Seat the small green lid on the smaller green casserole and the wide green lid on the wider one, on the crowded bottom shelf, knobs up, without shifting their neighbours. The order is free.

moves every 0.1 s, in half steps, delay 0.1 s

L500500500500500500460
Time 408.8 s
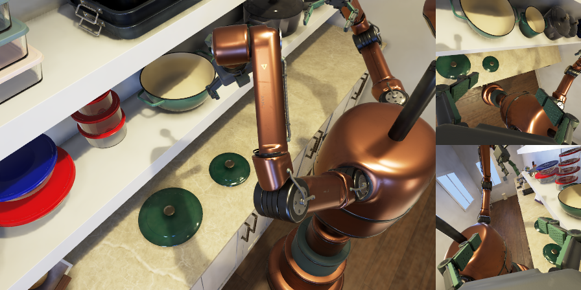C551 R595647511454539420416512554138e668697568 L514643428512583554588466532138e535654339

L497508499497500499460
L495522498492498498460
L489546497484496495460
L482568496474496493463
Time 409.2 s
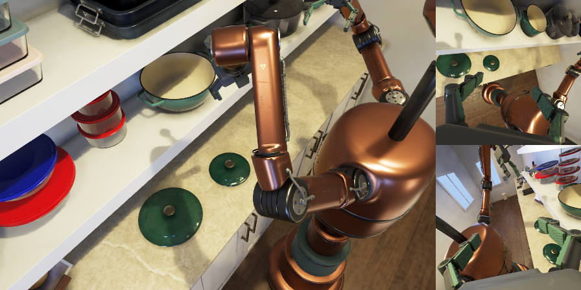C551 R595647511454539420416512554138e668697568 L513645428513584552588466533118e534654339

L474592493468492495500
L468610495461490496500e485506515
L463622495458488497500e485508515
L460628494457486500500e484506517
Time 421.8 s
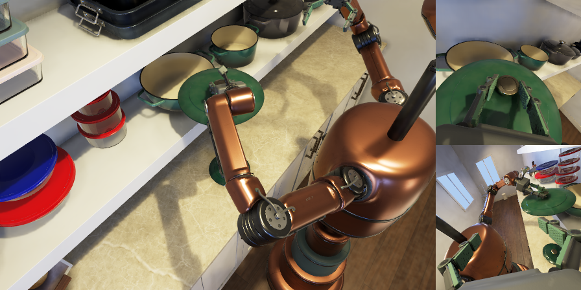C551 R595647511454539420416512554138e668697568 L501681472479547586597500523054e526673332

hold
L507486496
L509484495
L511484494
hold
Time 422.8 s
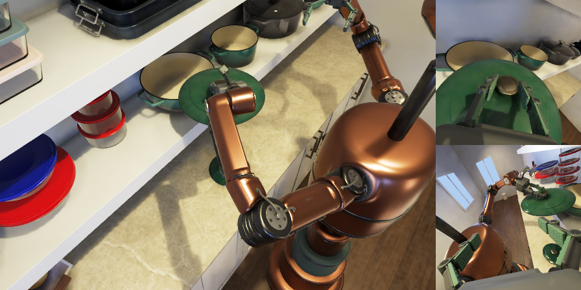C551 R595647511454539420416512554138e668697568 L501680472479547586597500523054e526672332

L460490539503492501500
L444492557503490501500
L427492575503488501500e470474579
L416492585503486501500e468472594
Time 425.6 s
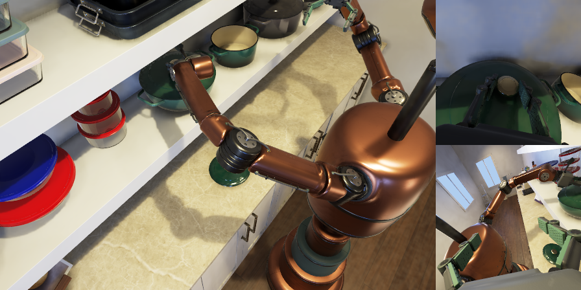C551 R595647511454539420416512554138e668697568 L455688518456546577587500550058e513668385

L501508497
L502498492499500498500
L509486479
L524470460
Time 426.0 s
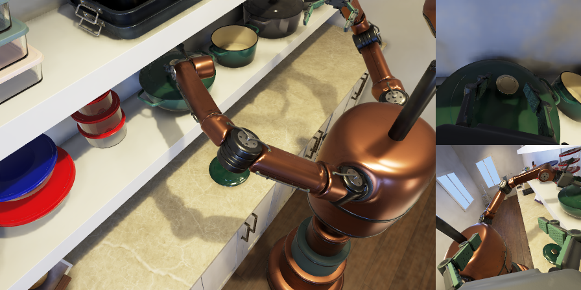C551 R595647511454539420416512554138e669697568 L455688517456547576587500550085e513668385

L536460445500502500540
L554460431500504500540
L566468420500506500540
L577476411500508500540e526482396
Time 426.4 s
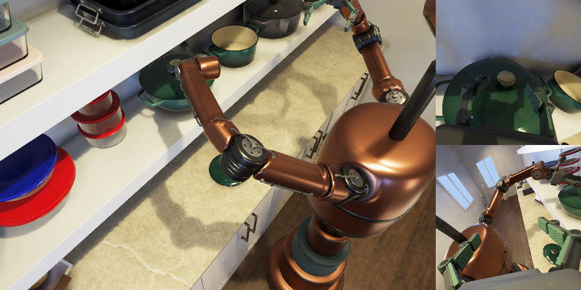C551 R595647511454539420416512554138e668697568 L462682507457547577587500549096e515665376

L584484408500508500538
L589488407499508498500
L590490409499510498500
L586492414497510499500
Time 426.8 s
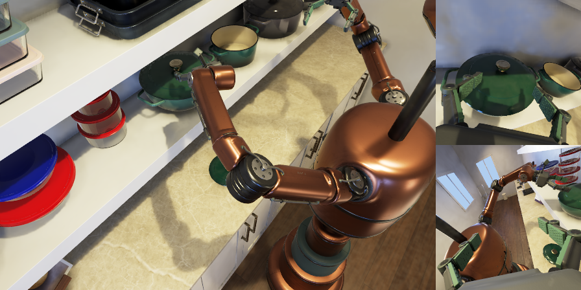C551 R595647511454539420416512554138e668697568 L476679492460546579589500545130e519663358

L579494419497510499500
L569494429
L559496441499506498500
L545496456
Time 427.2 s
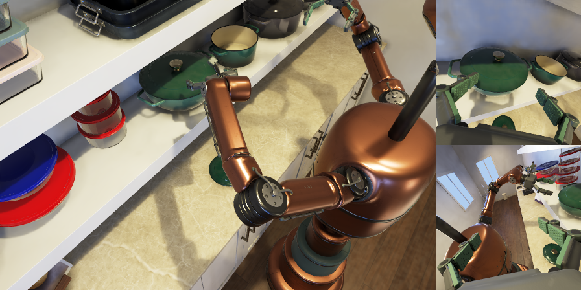C551 R595647511454539420416512554138e668697568 L489678479463546581591500541138e524665343

L530496471500504500500
L517498484
hold
hold
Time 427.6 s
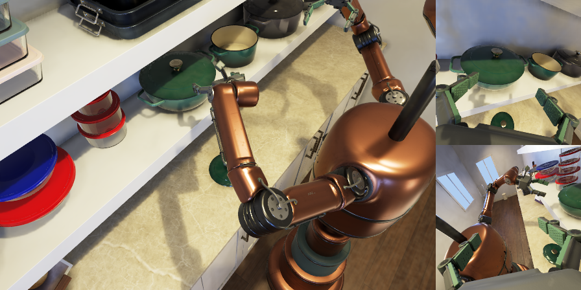C551 R595647511454539420416512554138e668697568 L494677474465546581592500540138e526668336

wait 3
L498500501
L496502500
hold
hold
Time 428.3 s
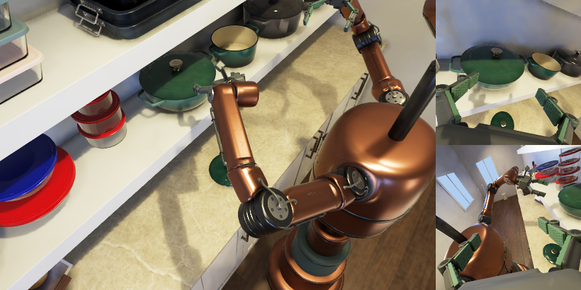C551 R595647511454539420416512554138e668697568 L494678474465546581592500539138e526668336

hold
R495514498502502499460
R486532499502504499460 L500500500
R474560498504506498460
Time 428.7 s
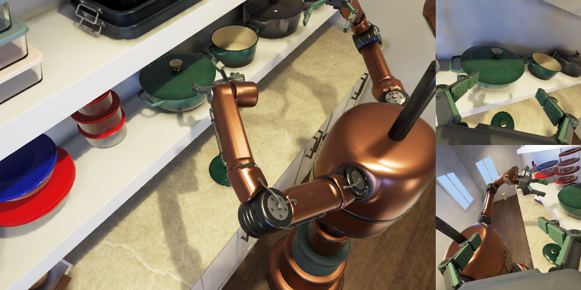C551 R595648511454540421417512554136e669697568 L493678474465546581592500539138e526668336

R463582499504508498460
R455602497506510499460
R449616498506512499500
R447624494508512498500
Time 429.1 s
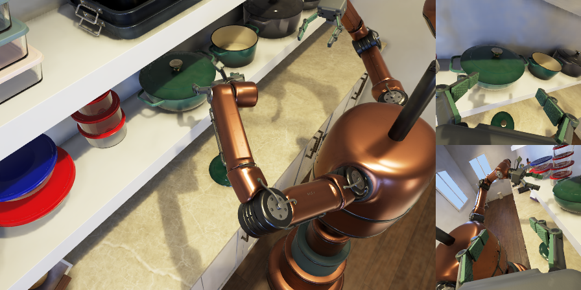C551 R588662510451542424420511558102e671704569 L493678474465547581592500539138e526668336

R445628495505512497500
R447630494505514497500
R448630496505514497500
R448630496506514499500
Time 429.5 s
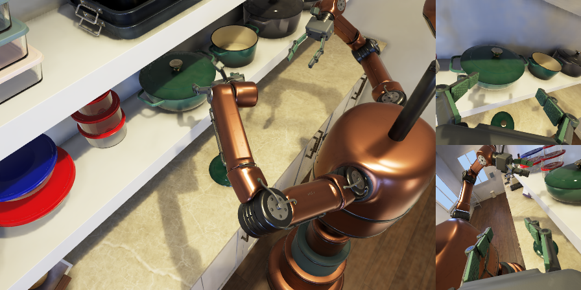C551 R579684509445545429424510565085e675715569 L493678474465547581592500539138e526668336

R450630495506514499500
R450630495506514499500
R450630495504514500500
R450630495504514500500
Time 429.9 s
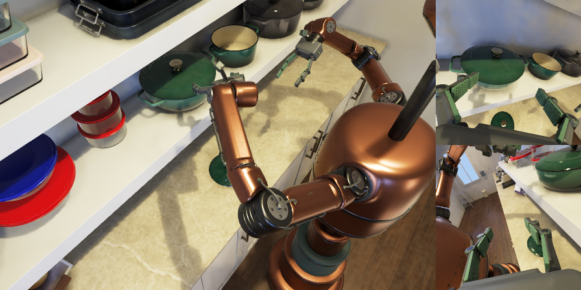C551 R570706509440548436430508571085e678725569 L493678474465547581592500539138e526668336

R452632494504514498500
R452630494504516498500
R452630494504516500500
R454630495504516500500
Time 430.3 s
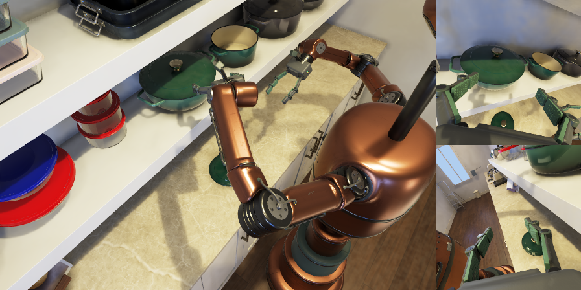C551 R561729508435549442436507577085e679734567 L493678474465547581592500539138e526668336

R454630495504516500500
R454630495504516500500
R454632495504516500500e492548486
R454632495504518500500 Le504494498
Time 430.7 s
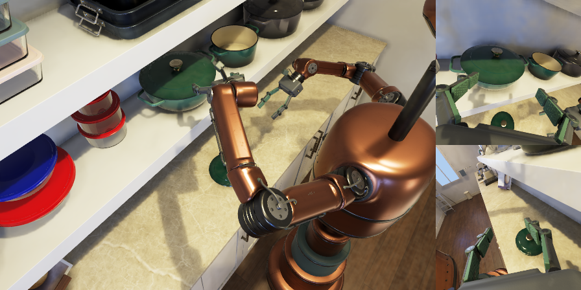C551 R553751507430550449443505582085e679744565 L493678474465547581592500539138e526668336

R456632494504518500500
R456632494503518501500
R456632494503518501500
R456632494502518499500
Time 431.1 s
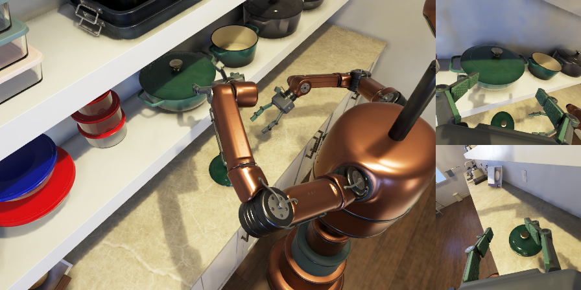C551 R546773506426551457452503588085e677753562 L493678474465546581592500539138e526667336

R455632492504518498500
R458634493504520498500
R458632493504520500500
R458632493504520500500
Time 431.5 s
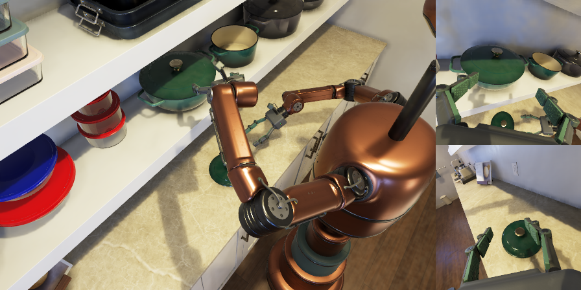C551 R538796504422552466461502592085e672764556 L493678474465547581592500539138e527667336

R458630493504520498500
R460620494502520499500
R466608495502518499500
R471592497502516499500
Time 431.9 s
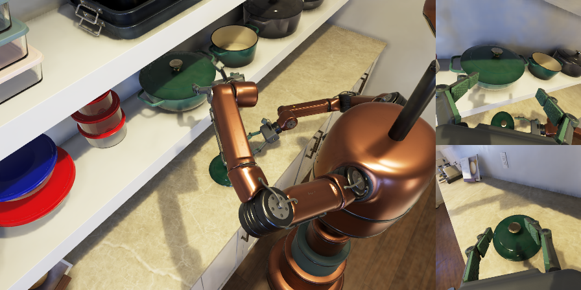C551 R531817503418552475472501596085e668776547 L493678474465547581592500539138e526667336

R477574499502512499500
R483556498502510499500
R487538498
R495522498502504499500
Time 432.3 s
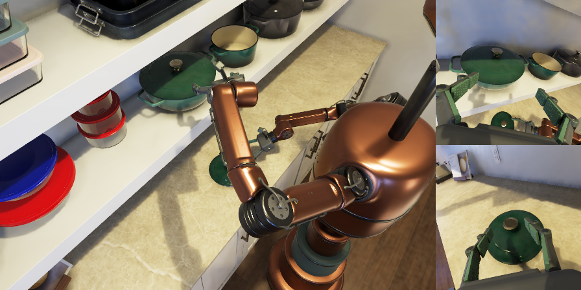C551 R527830503417553481478500598085e665784539 L493678474465547581592500539138e526667336

hold
hold
hold
hold
R490508498500500500488
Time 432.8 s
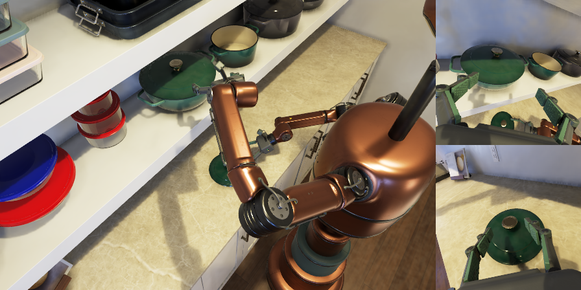C551 R526832502417553483479500598085e665786537 L493678474465546581592500539138e526667336

R480516497
R465528494
R457536491
R452540491
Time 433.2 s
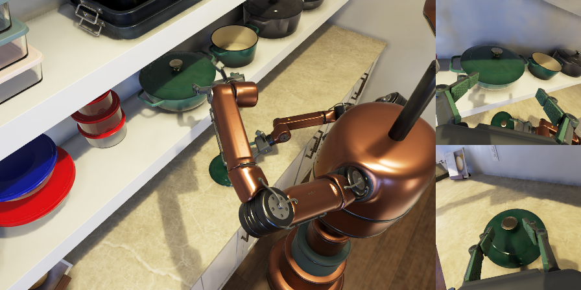C551 R523834502417553483479500598073e662787536 L493678474465546581592500539138e526667336

R452538491
R460534494
R467528493
R477520494
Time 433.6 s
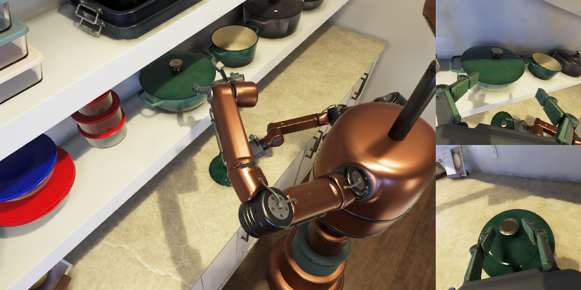C551 R515840501417553482479500598073e653787534 L493678474465546581592500539138e526667336

R482514496
hold
hold
R500502500
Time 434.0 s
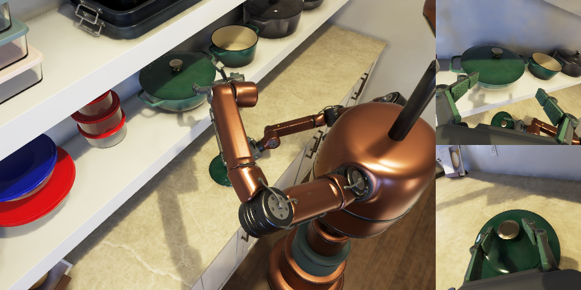C551 R512843500417553482479500598073e649786532 L493678474465546581592500539138e526667336

R501500502500502500460
R501500502500502500460
R500500500500500500460
R500500500500500500460
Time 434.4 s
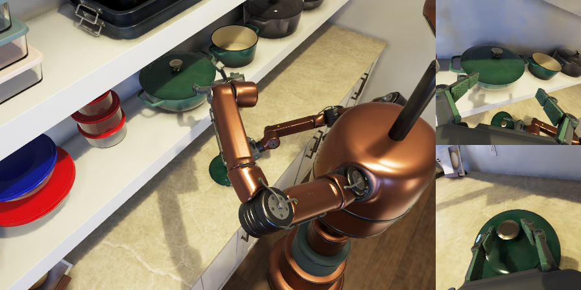C551 R512844500417553483480500598064e649787532 L493678474465546581592500539138e526667336

R500500500500500500460
R501500502500500500490
R501500502500500500490
R501500502500500500490
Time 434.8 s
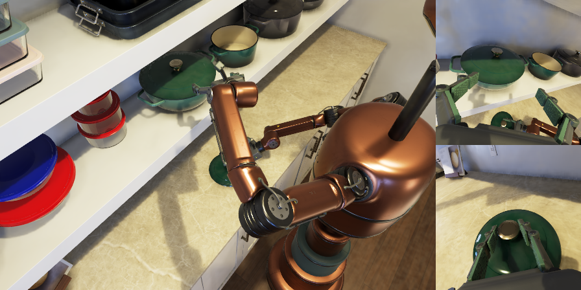C551 R512844500417553483480500598053e649787532 L493678474465546581592500539138e526667336

hold
hold
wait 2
R501486502
R504468500e509498509
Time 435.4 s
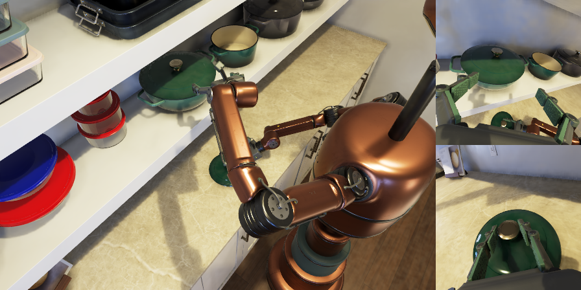C551 R512844500417553483479500598052e649787532 L493678474465546581592500539138e526667336

R511442499
R517412498
R531388495
R550372496500502504500
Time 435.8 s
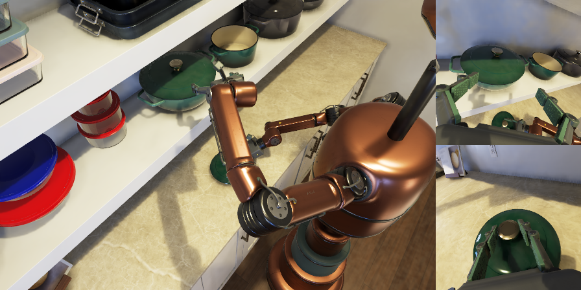C551 R514836500418555483480500598052e651787533 L493678474465547581592500539138e526667336

R563364496
R572362498498504505500
R576366498e559482530
R576366498497504504500e554478533
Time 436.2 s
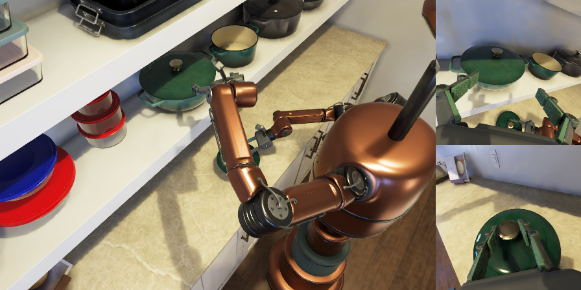C551 R525817500418555485482500598052e661786537 L493678474465547581592500539138e526667336

R577368500499504503500e547474534
R575366501500506504500e542472532
R573366504500506504500e536468533
R569364506500506504500e525462534
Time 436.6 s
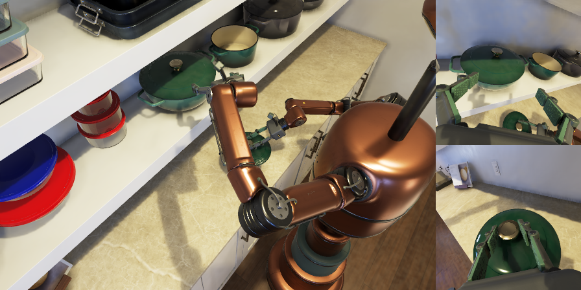C551 R538796501417555488485500599052e669783542 L493678474465546581592500539138e526667336

R566362508500506504500e515458537
R561360513500508504500e505452540
R556358516500510504500e495446541
R552358517500510504500e487440543
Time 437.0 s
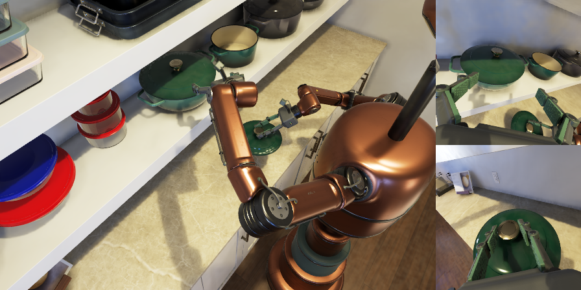C551 R549775503417555491490500599052e673776548 L493678474465546581592500539138e526667336

R549356519500510504500e478434543
R546356523500510504500e472428545
R543356529502512504500e468420546
R540356533502514504500e465412546
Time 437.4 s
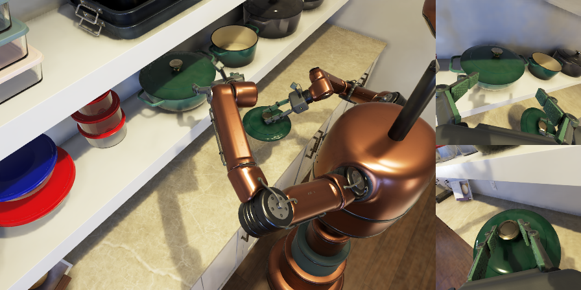C551 R557753507416555496496501600052e670766555 L493678474465546581592500539138e526667336

R538356537502514504500e469408544
R536356538500514504500e471404538
R534358543500516504500e476402535
R532358547500516504500
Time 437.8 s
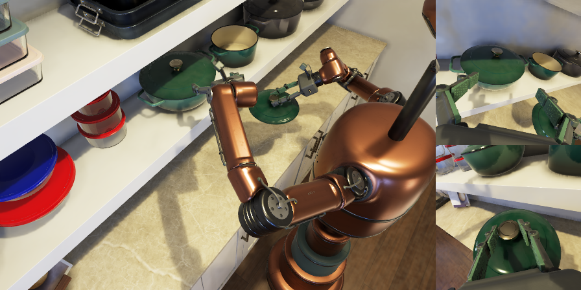C551 R563731513416555503504500600052e664750562 L493678474465546581592500539138e526667336

R526360554502516504500
R521362561502516504500
R512366570502518504500
R503370578500520504500
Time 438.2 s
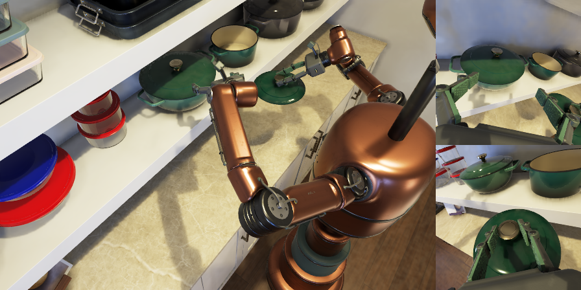C551 R567710522417555511513500599052e661734567 L493678474465546581592500539138e526667336

R487380586500520504500
R475392593500520504500
R462410595502518504500e482448500
R458424591502516504500e476458497
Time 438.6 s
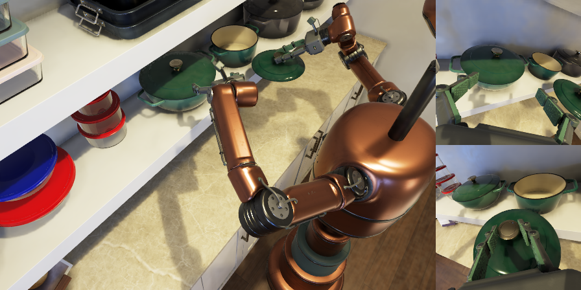C551 R565694535418555519523500597052e659719568 L493678474465546581592500539138e526667336

R456442580502514504500
R460456565500512504500
R468468546
R477478530501506502500
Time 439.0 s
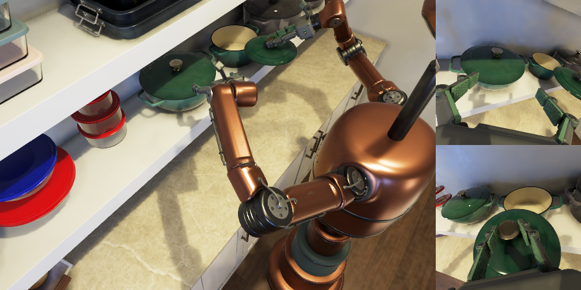C551 R557683551420554526532500595052e655713568 L493678474465547581592500539138e526667336

R488484516
hold
hold
hold
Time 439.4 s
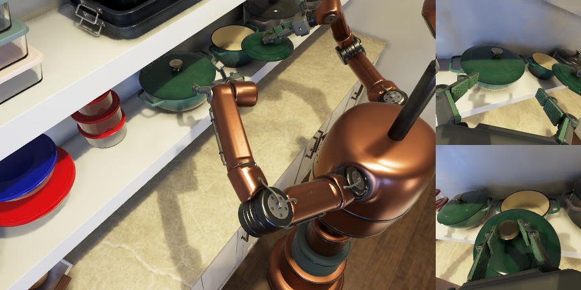C551 R554682554421554528534500594052e654712567 L493678474465547581592500539138e526667336

hold
R505494497501500502500
R502494499
R491494509501502502500
R477494521501504502500
R456496541501506502500
